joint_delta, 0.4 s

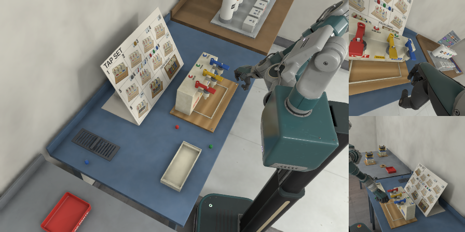R joints 58 136 -122 144 -2 -46 118, 117 -452 967, 1 0 -100, 52 -86 0, 18, tips 17 23 106, 17 69 108, 6 44 74, -10 40 66, -21 39 60. Torso joints 800. Base. Camera 386 593 2042, 2 -60 -80, -99 -12 7

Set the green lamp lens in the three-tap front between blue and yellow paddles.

R532438400504303571428496t500502500i500497499m500500500r500501499l500500500 B500500500
